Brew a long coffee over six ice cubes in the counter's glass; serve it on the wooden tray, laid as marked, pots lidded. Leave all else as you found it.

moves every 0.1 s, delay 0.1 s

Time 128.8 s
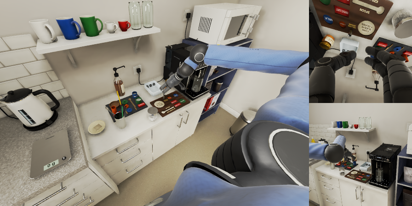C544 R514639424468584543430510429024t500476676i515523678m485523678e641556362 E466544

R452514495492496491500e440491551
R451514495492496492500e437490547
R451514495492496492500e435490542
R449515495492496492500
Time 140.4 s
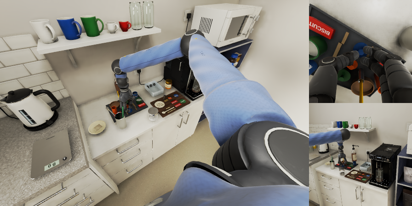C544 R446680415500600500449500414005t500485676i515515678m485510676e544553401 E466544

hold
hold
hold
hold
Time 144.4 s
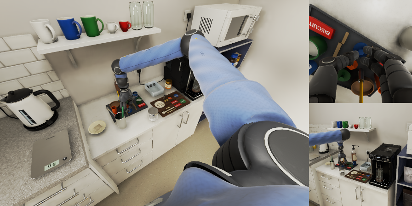C544 R446680415500600500449500414005t500485676i515515678m485510676e544553401 E466544

hold
hold
hold
hold
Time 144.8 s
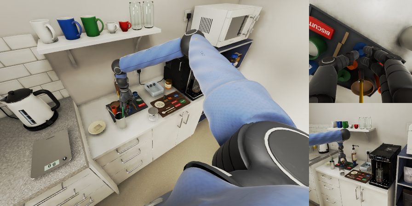C544 R446680415500600500449500414005t500485676i515515678m485510676e544553401 E466544

hold
hold
hold
hold
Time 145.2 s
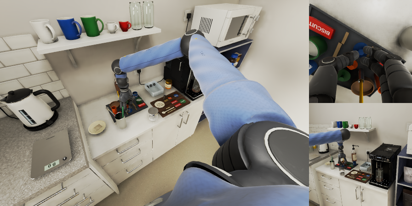C544 R446680415500600500449500414005t500485676i515515678m485510676e544553401 E466544

hold
hold
hold
hold
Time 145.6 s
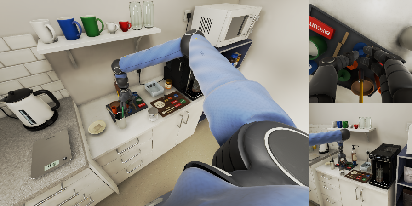C544 R446680415500600500449500414005t500485676i515515678m485510676e544553401 E466544

hold
hold
hold
hold
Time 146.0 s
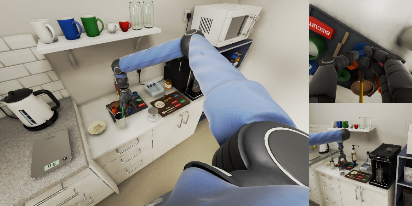C544 R446680415500600500449500414005t500485676i515515678m485510676e544553401 E466544

hold
hold
hold
hold
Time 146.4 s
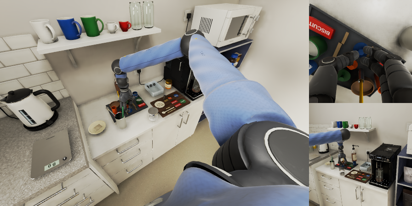C544 R446680415500600500449500414005t500485676i515515678m485510676e544553401 E466544

hold
hold
hold
hold
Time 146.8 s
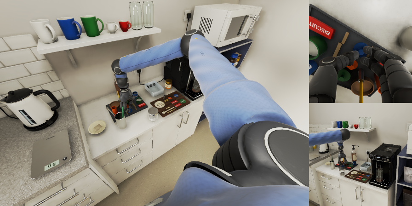C544 R446680415500600500449500414005t500485676i515515678m485510676e544553401 E466544

hold
hold
hold
hold
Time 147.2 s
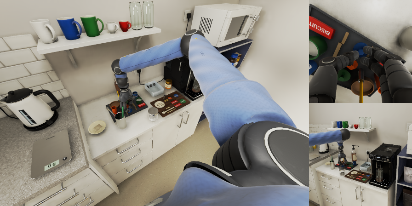C544 R446680415500600500449500414005t500485676i515515678m485510676e544553401 E466544

hold
hold
hold
hold
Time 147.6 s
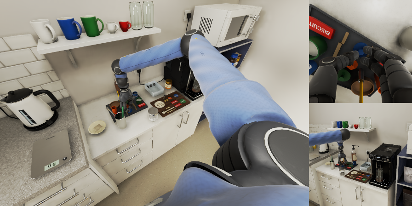C544 R446680415500600500449500414005t500485676i515515678m485510676e544553401 E466544

hold
hold
hold
hold
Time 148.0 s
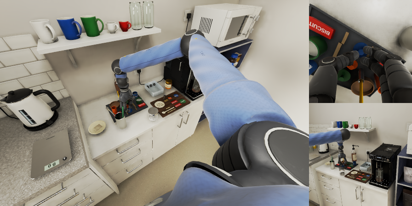C544 R446680415500600500449500414005t500485676i515515678m485510676e544553401 E466544

hold
hold
hold
hold
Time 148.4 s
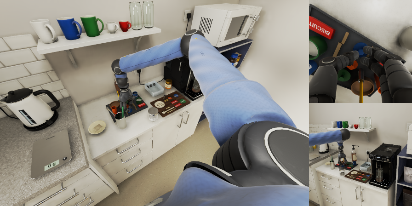C544 R446680415500600500449500414005t500485676i515515678m485510676e544553401 E466544

hold
hold
hold
hold
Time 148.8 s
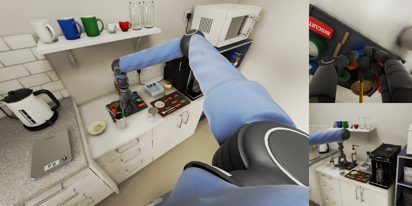C544 R446680415500600500449500414005t500485676i515515678m485510676e544553401 E466544

hold
hold
hold
hold
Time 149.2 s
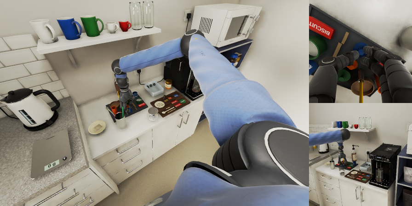C544 R446680415500600500449500414005t500485676i515515678m485510676e544553401 E466544

hold
hold
hold
hold
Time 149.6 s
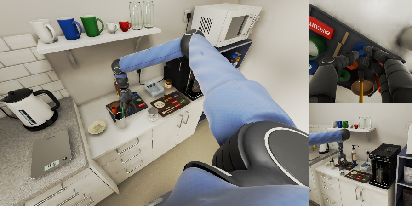C544 R446680415500600500449500414005t500485676i515515678m485510676e544553401 E466544

hold
hold
hold
hold
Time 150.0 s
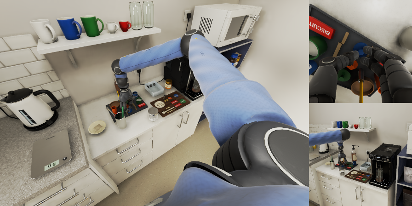C544 R446680415500600500449500414005t500485676i515515678m485510676e544553401 E466544

hold
hold
hold
hold
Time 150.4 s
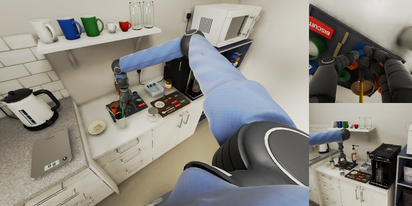C544 R446680415500600500449500414005t500485676i515515678m485510676e544553401 E466544

hold
hold
hold
hold
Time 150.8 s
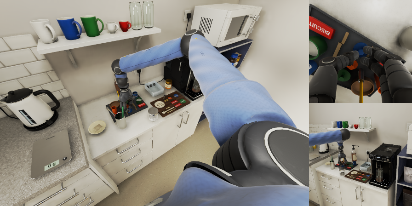C544 R446680415500600500449500414005t500485676i515515678m485510676e544553401 E466544

hold
hold
hold
hold
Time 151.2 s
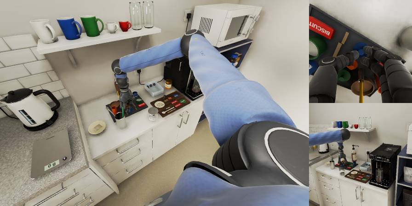C544 R446680415500600500449500414005t500485676i515515678m485510676e544553401 E466544

hold
hold
hold
hold
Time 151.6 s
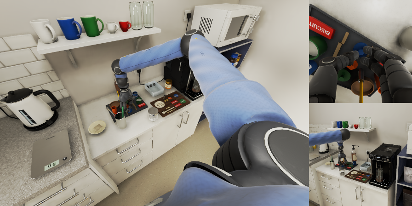C544 R446680415500600500449500414005t500485676i515515678m485510676e544553401 E466544

hold
hold
hold
hold
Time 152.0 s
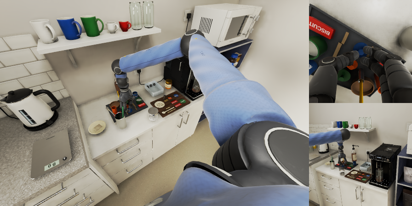C544 R446680415500600500449500414005t500485676i515515678m485510676e544553401 E466544

hold
hold
hold
hold
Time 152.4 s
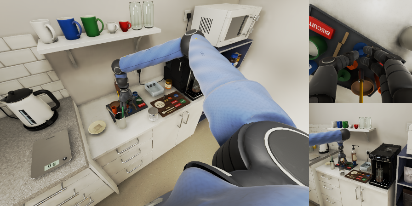C544 R446680415500600500449500414005t500485676i515515678m485510676e544553401 E466544

hold
hold
hold
hold
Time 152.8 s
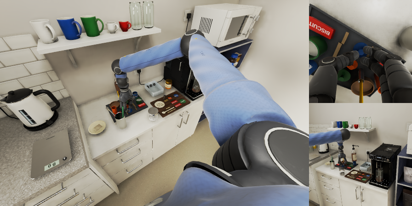C544 R446680415500600500449500414005t500485676i515515678m485510676e544553401 E466544

hold
hold
hold
hold
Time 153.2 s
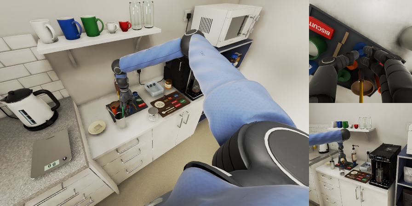C544 R446680415500600500449500414005t500485676i515515678m485510676e544553401 E466544

hold
hold
hold
hold
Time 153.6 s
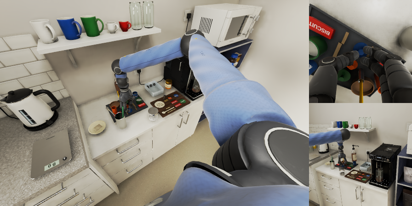C544 R446680415500600500449500414005t500485676i515515678m485510676e544553401 E466544

hold
hold
hold
hold
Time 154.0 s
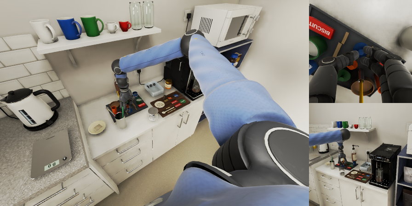C544 R446680415500600500449500414005t500485676i515515678m485510676e544553401 E466544

hold
hold
hold
hold
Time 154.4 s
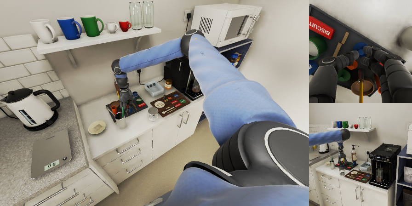C544 R446680415500600500449500414005t500485676i515515678m485510676e544553401 E466544

hold
hold
hold
hold
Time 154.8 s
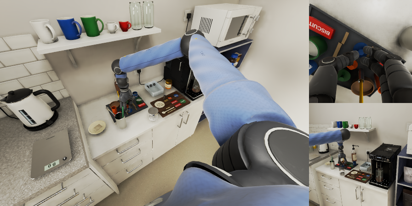C544 R446680415500600500449500414005t500485676i515515678m485510676e544553401 E466544

hold
hold
hold
hold
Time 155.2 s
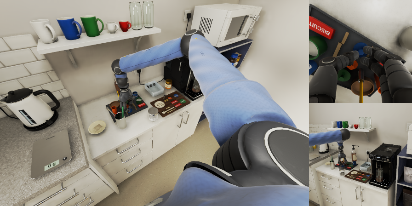C544 R446680415500600500449500414005t500485676i515515678m485510676e544553401 E466544

hold
hold
hold
hold
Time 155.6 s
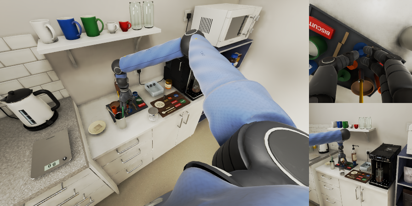C544 R446680415500600500449500414005t500485676i515515678m485510676e544553401 E466544

hold
hold
hold
hold
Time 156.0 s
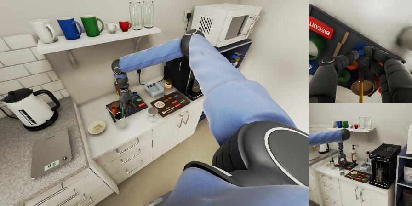C544 R446680415500600500449500414005t500485676i515515678m485510676e544553401 E466544

hold
hold
hold
hold
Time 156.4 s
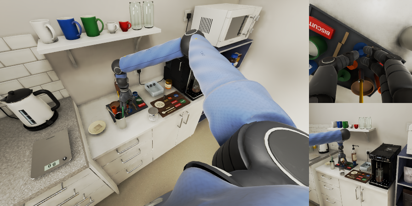C544 R446680415500600500449500414005t500485676i515515678m485510676e544553401 E466544

hold
hold
hold
hold
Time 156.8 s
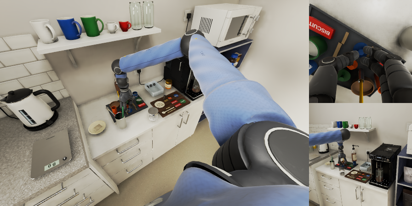C544 R446680415500600500449500414005t500485676i515515678m485510676e544553401 E466544

hold
hold
hold
hold
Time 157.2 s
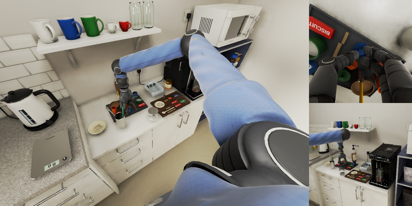C544 R446680415500600500449500414005t500485676i515515678m485510676e544553401 E466544

hold
hold
hold
hold
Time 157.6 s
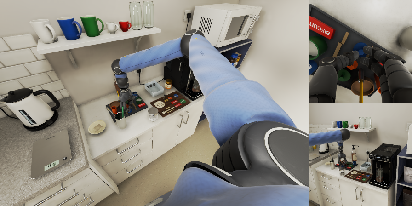C544 R446680415500600500449500414005t500485676i515515678m485510676e544553401 E466544

hold
hold
hold
hold
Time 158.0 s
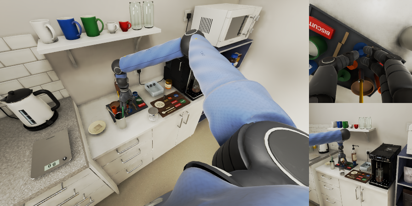C544 R446680415500600500449500414005t500485676i515515678m485510676e544553401 E466544

hold
hold
hold
hold
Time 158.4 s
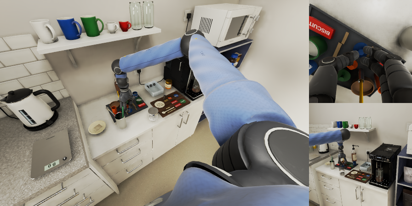C544 R446680415500600500449500414005t500485676i515515678m485510676e544553401 E466544

hold
R500487499500497500500
R502476501500493501500
R506470509501486501500
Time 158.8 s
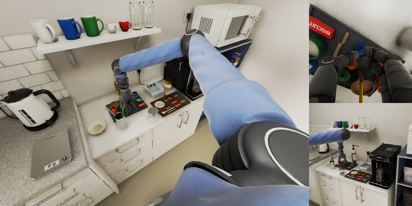C544 R446677415500600500452500412005t500485676i515515677m485510676e546551401 E466544

R511472519502478501500e512481498
R514476527503472501500e512479497
R517480533503469500500
R517484537504468500500
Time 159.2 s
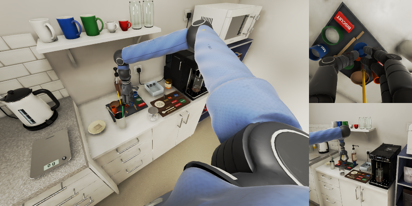C544 R451665425497600503486503401005t500485676i515515677m485510676e552540400 E466544

R515490537504468500500
R511496538504469500500
R507500538504471500500
R500503531504478500500e490499501
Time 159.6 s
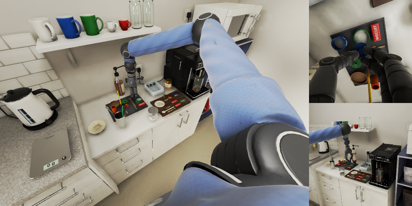C544 R456662442495600506532507406005t500485676i515515677m485510676e554537400 E466544

R494503523503486500500
R494501511502494500500
hold
R501498498501500500500
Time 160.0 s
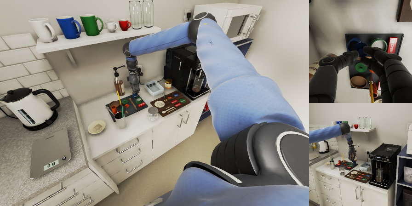C544 R455664451494600508549510413005t500485676i515515677m485510676e551537400 E466544

hold
R500498499
R498499500501500500500
R497500503502500501500
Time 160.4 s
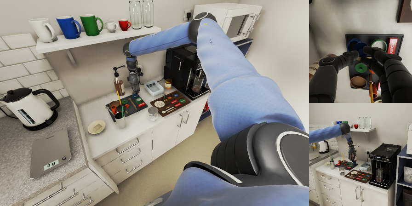C544 R455664451494599509549510413005t500485676i515515677m485510676e551537400 E466544

R497500505503500502500
R496500506
R495500506502500501500
R494500505502500501500
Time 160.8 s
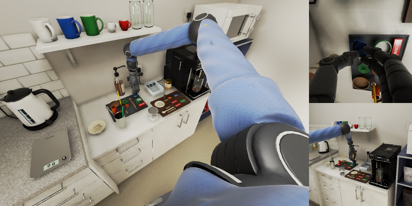C544 R454665454492599511548514414005t500485676i515515677m485510676e551538400 E466544

R496500504
R498500502500500500500
R499501501499500499500
R499501500497500498500
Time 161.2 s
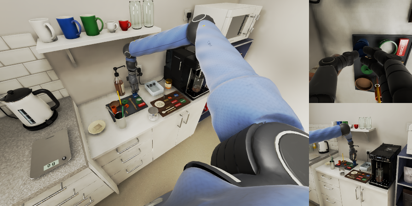C544 R452666456492599512548515414005t500485676i515515677m485510676e549539400 E466544

R498502500496500497500
R498502500496500497500
R498502500497500498500
R499502500497500498500
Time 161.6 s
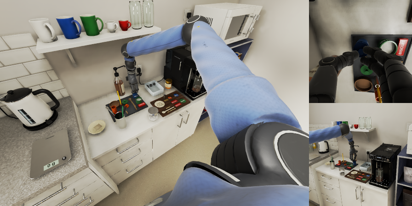C544 R452667457495600506549508413005t500485676i515515677m485510676e543540400 E466544

R500502499497500498500
R499501499498500498500
hold
R500500499
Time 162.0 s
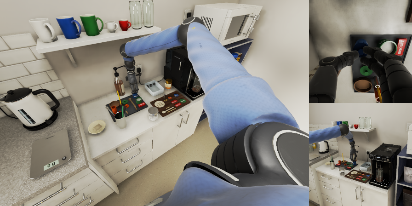C544 R452668457498600503549503413005t500485676i515515677m485510676e539541400 E466544

hold
hold
hold
Rt500504499i500494498m500499500
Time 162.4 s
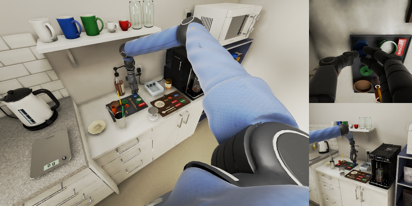C544 R452668457498600503549503413005t500485676i515515677m485510676e539541400 E466544

Rt500501500i500498500m500499500
R500499498t500499500i500501500m500501500
R500498497502500501500t500498500i500502500m500503500
R501496497504500503500t500496500i500503500m500505500
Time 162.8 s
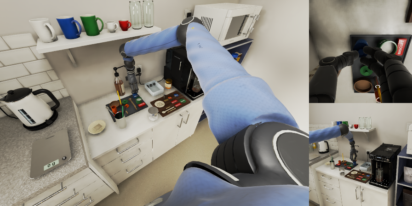C544 R452668457498600503549504413007t500484676i515516677m485510676e540541400 E466544

R502495497505500504500t500496500i500505500m500505500
R502493496506500504500t500487500i500513500m500514501
R502492494507500505500t500480500i500520500m500522501
R503491494508500505500t500481501i500518501m500522502
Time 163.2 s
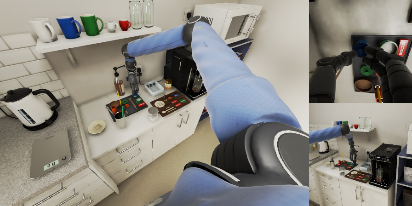C544 R452667456493599511549513414025t500475676i515525677m485520677e550540400 E466544

R504491494508501506500t500488500
R502492496504505506500e521500498
R501493500500511506500m500503500
R499493502497518508500
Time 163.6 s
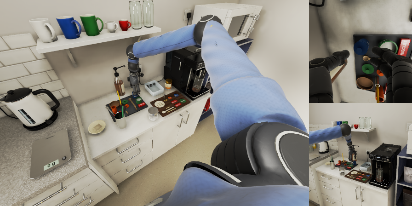C544 R453664455485597520542524413057t500459676i515539678m485538678e559539399 E466544

R500493503495523511500
R501491503494526512500
R501491502494527513500
R500493501493527513500
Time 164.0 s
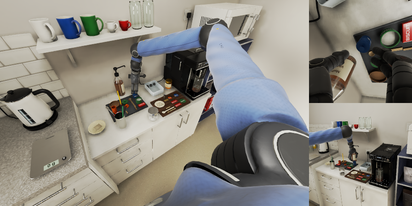C544 R453661457477595519505521402058t500459676i515539678m485539678e568545398 E466544

R500494502493527513500e520514497
R499497501493526512500e518514497
R500499501493523511500
R500503500495517509500
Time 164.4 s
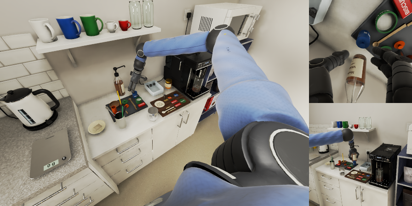C544 R453659458468592520463507407058t500459676i515539678m485539678e576551397 E466544

R500505499497512506500
R500503498498506503500
hold
hold
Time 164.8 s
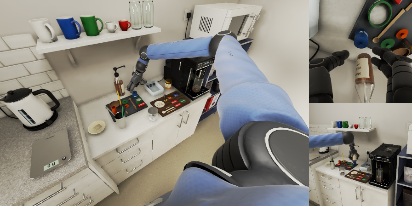C544 R453662458464591521449500414058t500459676i515539678m485539678e579554397 E466544

hold
R502506497
R503515496
R503524496e499511501
